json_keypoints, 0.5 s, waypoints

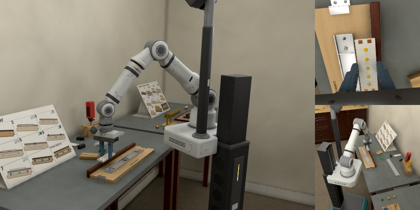R 141 560 77, 1 -2 -100, 87 49 0, 33. Base. Camera -1022 1172 587, 77 -60 -20, -61 -79 3
{"arm": {"points": [140.0, 561.5, 196.7, 117.6, 546.7, 76.8, 163.7, 572.3, 76.6]}, "base": [0.0, 0.0, 0.000]}

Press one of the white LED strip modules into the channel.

{"arm": {"points": [135.2, 563.1, 189.9, 126.3, 557.1, 69.9, 144.3, 566.9, 69.8]}}
